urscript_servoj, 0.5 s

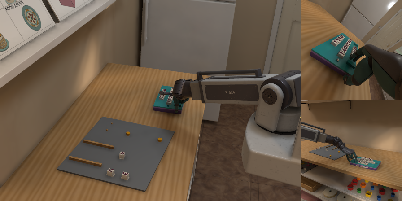R joints 28 68 45 -56 -45 85, 530 -381 839, 9 -24 -97, 18 -95 25, 56, tips 15 12 122, 24 82 123, 6 83 122, -8 30 76, -17 30 67. Torso joints 699. Base. Camera 52 1296 1753, 31 -83 -46, -93 -37 5
servoj([0.4937, 1.1906, 0.045, -0.9861, -0.7830, 1.4900])
rq_move(101)
set_thumb([0.015, 0.012, 0.122])
set_index([0.024, 0.082, 0.123])
set_middle([0.006, 0.083, 0.122])
set_ring([-0.008, 0.030, 0.076])
set_little([-0.017, 0.030, 0.067])
set_torso([0.699])
set_base([0.000, 0.000, 0.0000])

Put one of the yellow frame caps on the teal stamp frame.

servoj([0.4938, 1.2172, 0.039, -0.9645, -0.7978, 1.4591])
rq_move(100)
set_index([0.024, 0.083, 0.123])
set_middle([0.006, 0.084, 0.122])
set_ring([-0.009, 0.031, 0.078])
set_little([-0.017, 0.032, 0.070])
